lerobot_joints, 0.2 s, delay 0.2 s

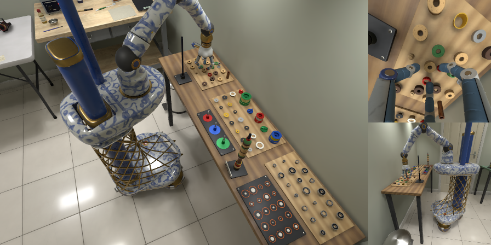R joints -7 51 -6 95 9 35 13, 553 24 834, 0 0 -100, 96 -29 0, 46, tips 0 -31 146, 27 15 146, -26 15 146. Torso joints 587. Base. Camera -251 -774 1760, 37 46 -81, 77 -63 -1
{"j1.pos": -7.3, "j2.pos": 50.9, "j3.pos": -6.2, "j4.pos": 95.2, "j5.pos": 8.6, "j6.pos": 34.6, "j7.pos": 13.0, "grip.pos": 32, "thumb_x.pos": 0.0, "thumb_y.pos": -31.1, "thumb_z.pos": 146.5, "index_x.pos": 26.8, "index_y.pos": 15.4, "index_z.pos": 146.1, "middle_x.pos": -26.5, "middle_y.pos": 15.4, "middle_z.pos": 146.1, "t1.pos": 587.3, "forward.pos": 0.0, "left.pos": 0.0, "turn_left.pos": 0.0}

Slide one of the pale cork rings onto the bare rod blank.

{"j1.pos": -6.8, "j2.pos": 54.7, "j3.pos": -5.7, "j4.pos": 93.9, "j5.pos": 8.9, "j6.pos": 32.0, "j7.pos": 12.6, "grip.pos": 22, "thumb_x.pos": 0.0, "thumb_y.pos": -23.2, "thumb_z.pos": 144.0, "index_x.pos": 18.6, "index_y.pos": 11.3, "index_z.pos": 143.7, "middle_x.pos": -18.3, "middle_y.pos": 11.1, "middle_z.pos": 143.7, "t1.pos": 587.2, "forward.pos": 0.0, "left.pos": -0.3, "turn_left.pos": 0.0}
